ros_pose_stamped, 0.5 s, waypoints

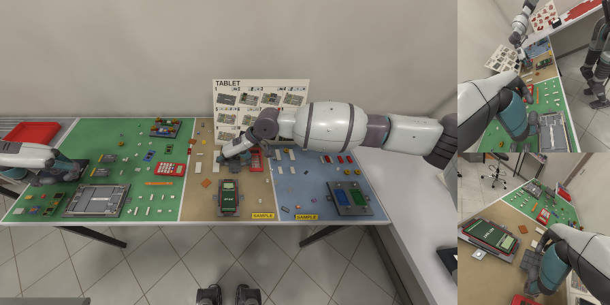R 526 -25 47, 0 -6 -100, 5 100 -6, 26, tips 24 26 134, 25 90 135, 9 54 83. L 358 476 225, 0 0 -100, -35 94 0, 8, tips 24 -38 133, 26 -79 135, 9 -54 93. Base. Head 0 53. Camera 124 0 665, 60 0 -80, 0 -100 0
right_pose: {position: {x: 0.5259, y: -0.0252, z: 0.0471}, orientation: {x: 0.025, y: 0.999, z: -0.030, w: 0.003}}
right_gripper: {position: 0.0256}
right_thumb: {thumb_x: 0.0244, thumb_y: 0.0258, thumb_z: 0.1336}
right_index: {index_x: 0.0251, index_y: 0.0898, index_z: 0.1354}
right_middle: {middle_x: 0.0086, middle_y: 0.0539, middle_z: 0.0828}
left_pose: {position: {x: 0.3578, y: 0.4759, z: 0.2247}, orientation: {x: -0.175, y: 0.985, z: 0.000, w: 0.001}}
left_gripper: {position: 0.0082}
left_thumb: {thumb_x: 0.0240, thumb_y: -0.0380, thumb_z: 0.1334}
left_index: {index_x: 0.0261, index_y: -0.0790, index_z: 0.1349}
left_middle: {middle_x: 0.0089, middle_y: -0.0543, middle_z: 0.0928}
base: {forward: 0.0000, left: 0.0000, turn_left: 0.000}
head: {pan: 0.001, tilt: 0.921}

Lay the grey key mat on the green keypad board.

right_pose: {position: {x: 0.4070, y: -0.0037, z: 0.0553}, orientation: {x: 0.026, y: 1.000, z: -0.005, w: 0.003}}
right_gripper: {position: 0.0106}
right_thumb: {thumb_x: 0.0251, thumb_y: 0.0304, thumb_z: 0.1323}
right_index: {index_x: 0.0258, index_y: 0.0846, index_z: 0.1341}
right_middle: {middle_x: 0.0086, middle_y: 0.0557, middle_z: 0.0780}
left_pose: {position: {x: 0.3573, y: 0.4759, z: 0.2248}, orientation: {x: -0.175, y: 0.985, z: 0.000, w: 0.002}}
left_gripper: {position: 0.0085}
left_thumb: {thumb_x: 0.0239, thumb_y: -0.0381, thumb_z: 0.1334}
left_index: {index_x: 0.0260, index_y: -0.0790, index_z: 0.1348}
left_middle: {middle_x: 0.0089, middle_y: -0.0543, middle_z: 0.0930}
base: {forward: -0.0001, left: 0.0000, turn_left: 0.000}
